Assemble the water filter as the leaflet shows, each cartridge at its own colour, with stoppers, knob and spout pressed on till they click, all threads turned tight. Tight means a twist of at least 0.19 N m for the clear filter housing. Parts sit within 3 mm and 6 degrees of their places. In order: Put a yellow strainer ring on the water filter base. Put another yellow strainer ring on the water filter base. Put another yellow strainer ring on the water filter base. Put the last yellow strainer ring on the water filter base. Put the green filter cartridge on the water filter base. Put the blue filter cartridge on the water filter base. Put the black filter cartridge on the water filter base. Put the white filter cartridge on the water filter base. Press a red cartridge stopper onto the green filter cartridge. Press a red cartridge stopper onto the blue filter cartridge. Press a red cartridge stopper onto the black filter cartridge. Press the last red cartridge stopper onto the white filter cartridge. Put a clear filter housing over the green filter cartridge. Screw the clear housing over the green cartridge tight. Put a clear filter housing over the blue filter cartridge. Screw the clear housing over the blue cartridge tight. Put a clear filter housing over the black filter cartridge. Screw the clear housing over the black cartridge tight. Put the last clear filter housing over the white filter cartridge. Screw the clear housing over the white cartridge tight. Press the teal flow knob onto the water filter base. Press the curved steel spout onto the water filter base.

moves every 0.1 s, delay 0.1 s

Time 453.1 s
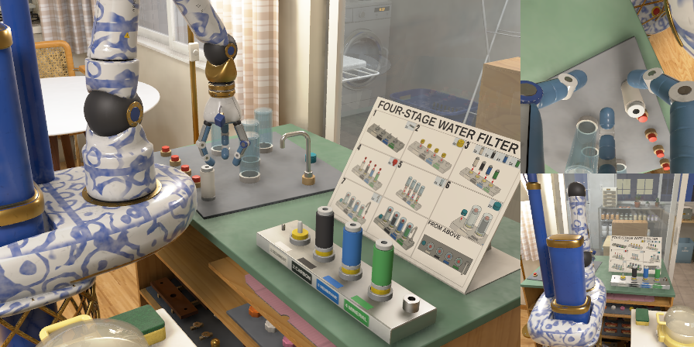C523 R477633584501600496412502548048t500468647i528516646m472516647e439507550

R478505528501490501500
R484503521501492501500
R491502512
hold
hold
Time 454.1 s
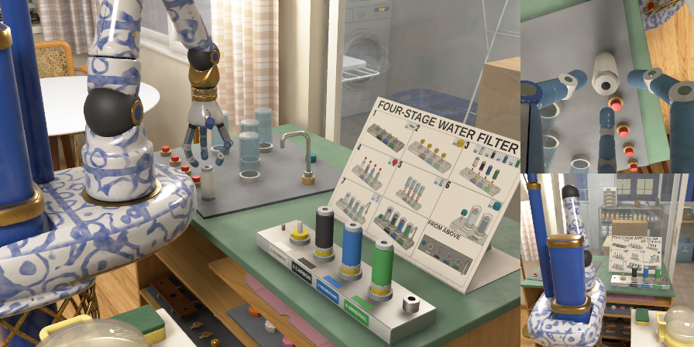C523 R467639598499600497405500531048t500468647i528516646m472516647e440511564

R500513499
hold
hold
hold
R500501500t500505500i496498500m505497499
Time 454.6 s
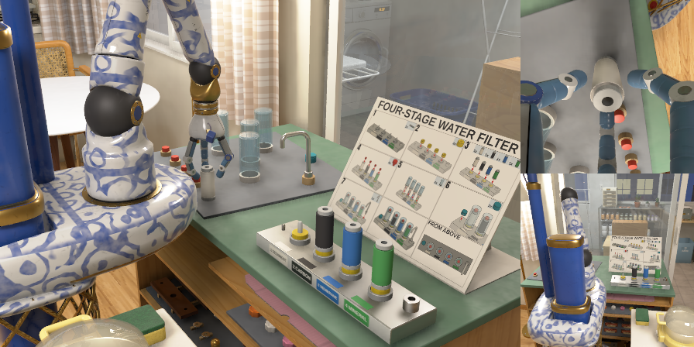C523 R467647599499600497405500531048t500468647i528516646m472516647e443514570

hold
Rt500505500
R500500499t500505500i496498500m504498500
Rt500505500i496498500m504498500
Rt500505500i496498500
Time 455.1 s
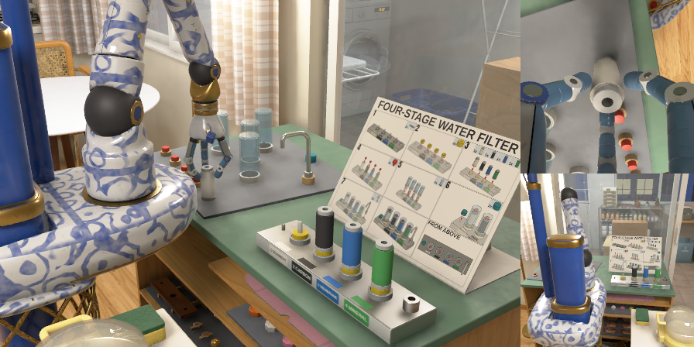C523 R467648599499600497405500531038t500474646i524514646m477513646e443514570

Rt500505500i496498500m504498500
Rt500499500i496498500m499500500
Rt500501500i499499500m501499500
R500498499t500507497i493495496m508495496
R503488496500503500500t500513495i488493494m515492493
R508478490500507500500t500510496i490494495m512493494
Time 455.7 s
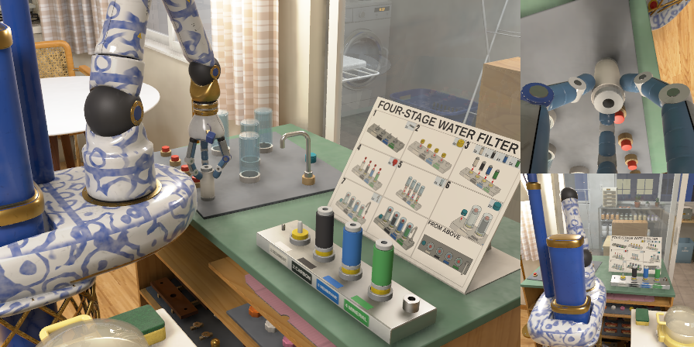C523 R467648599499600497405500531030t500478647i520511646m479512647e443514569

R517476479500513500500t500510496i488494495m513492494
R524480469500517500500t500511495i486493494m515490493
R529484464500519500500t500513494i484492492m517489491
R530486463500519500500t500514493i483491491m518489490
R531488462499519500500
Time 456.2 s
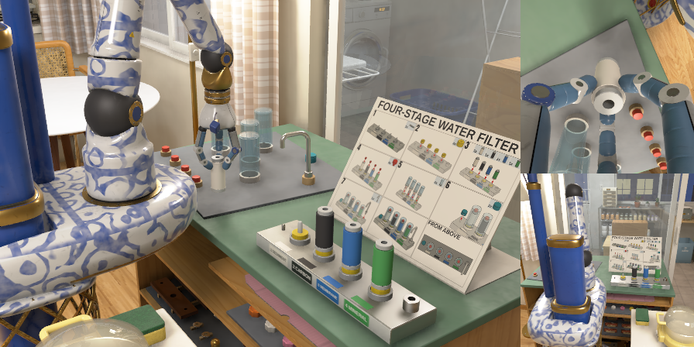C523 R476637586498600498415499553028t500479646i519511646m480512646e441509556

R531489461499520500500
R531489461499520499500m518488490
R531489461499519499500
R532489462499519500500
R533489462499519500500
